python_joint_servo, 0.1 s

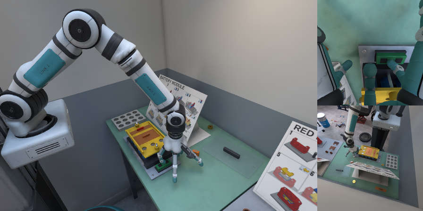R joints 28 47 101 8 36 -163, 526 -220 44, -2 10 -99, -62 78 10, 110, tips 0 -119 127, 109 -36 131, 29 40 148, 12 -17 93, -49 -16 147. Torso joints 801. Base. Camera 234 -721 656, 38 78 -49, 87 -48 -10
arm.servo_j([0.483, 0.828, 1.763, 0.143, 0.623, -2.849])
arm.gripper.move(0.110)
arm.move_thumb(0.000, -0.119, 0.127)
arm.move_index(0.109, -0.036, 0.131)
arm.move_middle(0.029, 0.040, 0.148)
arm.move_ring(0.012, -0.017, 0.093)
arm.move_little(-0.049, -0.016, 0.147)
torso.move(0.801)
base.move(0.000, 0.000, 0.000)

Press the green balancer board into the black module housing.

arm.servo_j([0.484, 0.816, 1.779, 0.152, 0.609, -2.860])
arm.gripper.move(0.112)
arm.move_index(0.111, -0.037, 0.129)
arm.move_middle(0.033, 0.041, 0.145)
arm.move_little(-0.048, -0.016, 0.147)
